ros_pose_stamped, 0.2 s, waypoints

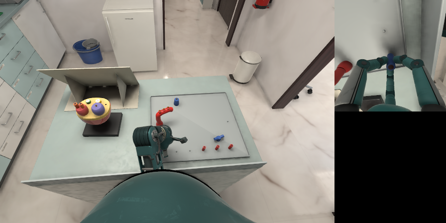R 387 -5 913, 0 0 -100, -72 70 0, 15, tips 0 -14 152, 15 8 152, -14 8 151. Base. Head -5 54. Camera 102 -6 1602, 58 -5 -81, -9 -100 0
pose: {position: {x: 0.3871, y: -0.0054, z: 0.9134}, orientation: {x: -0.390, y: 0.921, z: 0.001, w: 0.002}}
gripper: {position: 0.0147}
thumb: {thumb_x: 0.0000, thumb_y: -0.0145, thumb_z: 0.1521}
index: {index_x: 0.0145, index_y: 0.0084, index_z: 0.1520}
middle: {middle_x: -0.0136, middle_y: 0.0079, middle_z: 0.1514}
base: {forward: 0.0000, left: 0.0000, turn_left: 0.000}
head: {pan: -0.086, tilt: 0.951}

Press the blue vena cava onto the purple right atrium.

pose: {position: {x: 0.3871, y: -0.0054, z: 0.9254}, orientation: {x: -0.390, y: 0.921, z: 0.001, w: 0.001}}
gripper: {position: 0.0000}
thumb: {thumb_x: 0.0000, thumb_y: 0.0038, thumb_z: 0.1422}
index: {index_x: -0.0080, index_y: -0.0054, index_z: 0.1373}
middle: {middle_x: 0.0068, middle_y: -0.0038, middle_z: 0.1378}
base: {forward: -0.0001, left: 0.0000, turn_left: 0.000}
head: {pan: -0.083, tilt: 0.951}
